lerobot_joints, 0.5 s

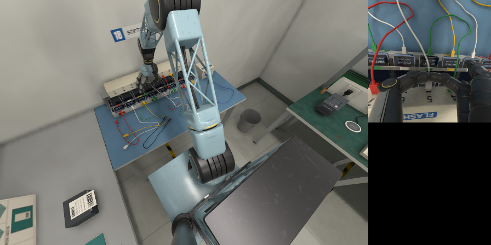R joints 14 38 8 95 3 48 -99, 760 -71 948, 0 13 -99, 2 99 13, 0, tips 0 -12 159, 30 93 177, 0 8 161, -30 93 177. Torso joints 494. Base. Camera -2 163 1631, 44 -30 -85, -57 -82 0
{"j1.pos": 14.2, "j2.pos": 37.7, "j3.pos": 8.0, "j4.pos": 95.1, "j5.pos": 3.1, "j6.pos": 48.4, "j7.pos": -98.9, "grip.pos": 0, "thumb_x.pos": 0.0, "thumb_y.pos": -12.3, "thumb_z.pos": 158.6, "index_x.pos": 30.3, "index_y.pos": 93.4, "index_z.pos": 176.9, "middle_x.pos": 0.0, "middle_y.pos": 7.7, "middle_z.pos": 160.8, "ring_x.pos": -30.3, "ring_y.pos": 93.4, "ring_z.pos": 176.6, "t1.pos": 493.6, "forward.pos": 0.0, "left.pos": 0.0, "turn_left.pos": 0.0}

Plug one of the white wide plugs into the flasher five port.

{"j1.pos": 14.2, "j2.pos": 38.9, "j3.pos": 8.3, "j4.pos": 93.2, "j5.pos": 2.8, "j6.pos": 49.5, "j7.pos": -99.7, "grip.pos": 0, "thumb_x.pos": 0.0, "thumb_y.pos": -2.3, "thumb_z.pos": 151.6, "index_x.pos": 30.3, "index_y.pos": 94.4, "index_z.pos": 175.9, "middle_x.pos": 0.0, "middle_y.pos": -9.3, "middle_z.pos": 149.8, "ring_x.pos": -30.3, "ring_y.pos": 94.6, "ring_z.pos": 176.8, "t1.pos": 493.6, "forward.pos": 0.1, "left.pos": 0.0, "turn_left.pos": 0.0}
